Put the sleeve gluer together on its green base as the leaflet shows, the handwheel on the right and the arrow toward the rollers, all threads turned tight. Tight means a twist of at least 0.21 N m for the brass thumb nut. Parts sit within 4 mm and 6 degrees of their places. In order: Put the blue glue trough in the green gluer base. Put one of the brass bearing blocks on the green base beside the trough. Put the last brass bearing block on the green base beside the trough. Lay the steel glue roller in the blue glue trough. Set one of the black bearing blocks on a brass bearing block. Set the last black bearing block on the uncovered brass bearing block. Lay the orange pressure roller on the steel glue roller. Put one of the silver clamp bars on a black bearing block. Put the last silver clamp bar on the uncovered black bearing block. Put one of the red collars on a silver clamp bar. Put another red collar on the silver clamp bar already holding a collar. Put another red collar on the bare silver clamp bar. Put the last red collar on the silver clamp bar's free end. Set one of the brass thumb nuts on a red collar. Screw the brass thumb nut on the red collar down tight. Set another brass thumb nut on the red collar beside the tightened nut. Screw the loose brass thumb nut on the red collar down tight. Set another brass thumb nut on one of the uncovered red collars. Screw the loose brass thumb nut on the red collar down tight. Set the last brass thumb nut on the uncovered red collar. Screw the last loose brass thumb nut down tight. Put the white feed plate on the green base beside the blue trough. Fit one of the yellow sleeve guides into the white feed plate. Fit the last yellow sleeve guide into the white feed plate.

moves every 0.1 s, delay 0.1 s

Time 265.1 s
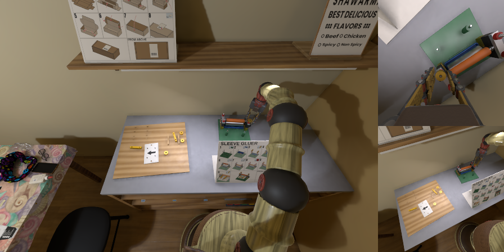C553 R615700417500600500419500559036e583588324

R500498498
hold
hold
hold
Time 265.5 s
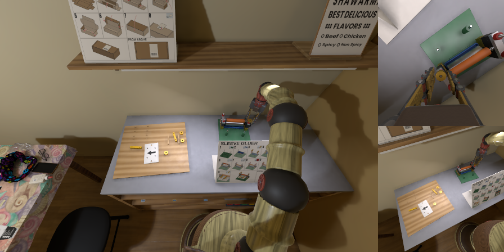C553 R615699417500600500419500559035e583588324

hold
hold
hold
R499498499500513500500
